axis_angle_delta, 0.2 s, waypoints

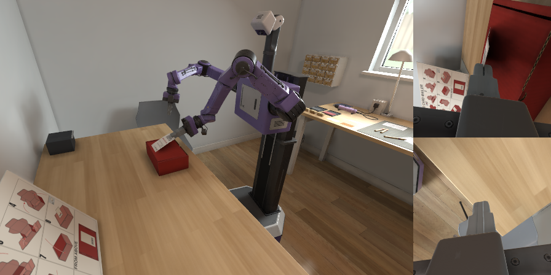R 532 -244 146, 19 3 -98, 94 -29 17, 0. L 561 28 124, 92 15 -36, -36 -6 -93, 0. Base. Camera 722 930 579, -31 -83 -45, -94 34 3

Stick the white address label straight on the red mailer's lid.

right position: 6.2 4.8 0.0; rotation: 0.26 -0.09 -0.96 18.0
left position: -0.6 -0.1 -2.9; gripper: 0.0
base: 0.0 0.0 0.0
